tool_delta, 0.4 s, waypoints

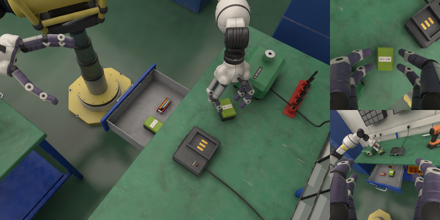R -375 802 588, 93 37 -8, -22 34 -92, 202, tips 29 -117 235, 29 116 235, -29 116 235, -29 -116 235. L 338 1073 611, 10 93 -36, -97 0 -26, 88, tips 29 57 235, 29 -57 234, -29 -57 235, -29 57 235. Camera 1327, 2 88 47, 100 -3 0

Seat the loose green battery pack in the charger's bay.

R500500500 L487500532500500499485t500492500i500508500m500508500r500492500
